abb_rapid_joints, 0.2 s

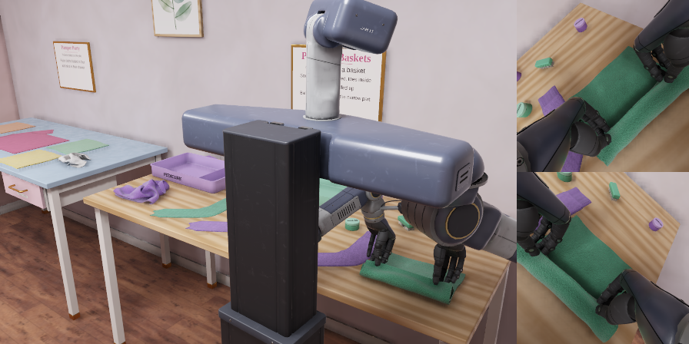R joints 32 62 -90 81 58 -71 40, 492 -83 46, -40 2 -91, 89 22 -39, 0, tips 13 40 125, 17 54 126, 4 55 125, -13 47 122, -28 49 109. L joints -2 27 -16 85 10 -96 15, 482 79 47, -39 -6 -92, -92 12 39, 1, tips 15 -37 124, 20 -53 126, 4 -52 125, -13 -47 122, -27 -49 109. Torso joints 610. Base. Camera -668 -458 751, 71 62 -32, 65 -76 -2
T_ROB_R: MoveAbsJ [31.8,62.4,-89.8,80.9,58.3,-71.3,40.1], vmax, fine, tool0;
T_ROB_R: g_MoveTo 0.1;
T_ROB_R: Set_thumb [12.9,39.7,124.9];
T_ROB_R: Set_index [16.7,54.5,126.3];
T_ROB_R: Set_middle [3.7,55.2,125.0];
T_ROB_R: Set_ring [-12.6,47.4,121.5];
T_ROB_R: Set_little [-27.7,49.0,109.2];
T_ROB_L: MoveAbsJ [-2.0,27.3,-16.1,84.8,9.7,-95.7,15.4], vmax, fine, tool0;
T_ROB_L: g_MoveTo 0.5;
T_ROB_L: Set_thumb [14.8,-37.1,124.3];
T_ROB_L: Set_index [19.7,-53.1,125.5];
T_ROB_L: Set_middle [3.8,-52.1,125.4];
T_ROB_L: Set_ring [-12.9,-47.0,121.8];
T_ROB_L: Set_little [-27.2,-48.8,109.2];
Set_torso [609.7];
Set_base [0.0,0.0,0.0];

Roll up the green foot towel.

T_ROB_R: MoveAbsJ [30.9,62.1,-89.4,78.5,59.0,-71.0,38.6], vmax, fine, tool0;
T_ROB_R: g_MoveTo 0.0;
T_ROB_R: Set_thumb [18.2,65.6,114.2];
T_ROB_R: Set_index [19.2,37.3,119.7];
T_ROB_R: Set_middle [4.4,48.9,122.3];
T_ROB_R: Set_ring [-12.8,47.7,121.6];
T_ROB_R: Set_little [-26.8,49.2,109.2];
T_ROB_L: MoveAbsJ [-1.9,28.0,-15.8,82.5,10.2,-94.7,15.1], vmax, fine, tool0;
T_ROB_L: g_MoveTo 0.0;
T_ROB_L: Set_thumb [17.2,-60.6,114.5];
T_ROB_L: Set_index [19.5,-39.7,119.9];
T_ROB_L: Set_middle [4.4,-45.0,122.1];
T_ROB_L: Set_ring [-12.9,-46.8,121.8];
Set_base [0.0,-0.2,0.0];
